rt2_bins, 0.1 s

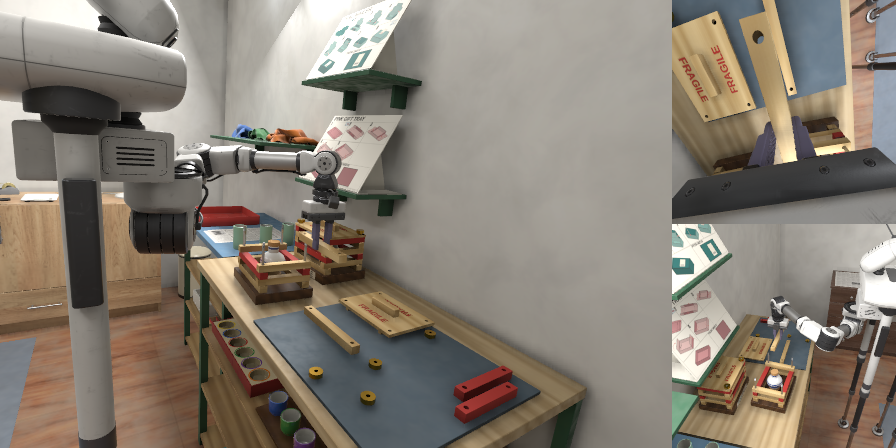R 652 88 210, 0 -1 -100, -100 5 0, 23. Base. Camera 116 -753 490, 55 80 -21, 83 -55 9

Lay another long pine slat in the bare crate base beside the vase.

0 131 146 130 128 128 127 223 128 128 128
